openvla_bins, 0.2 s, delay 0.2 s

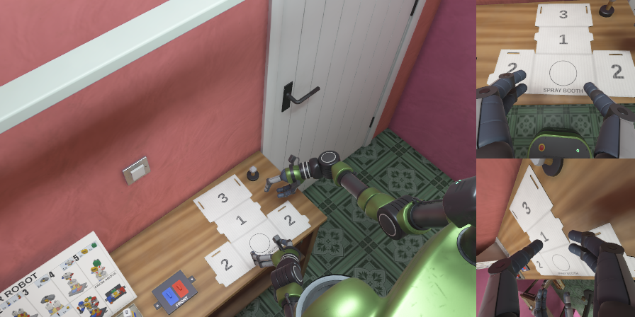R 130 116 1729, -55 50 67, 83 24 50, 39, tips 0 -29 145, 12 28 147, -12 28 146. L 101 308 1628, -45 -6 89, 82 -43 38, 90, tips 0 54 146, 12 -53 147, -12 -53 147. Base. Camera 2400, -1 -55 -84

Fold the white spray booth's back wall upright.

130 128 126 129 128 128 80 128 128 128 128 128 128 128 128 128 130 129 126 129 128 128 182 128 128 128 128 128 128 128 128 128 127 128 128
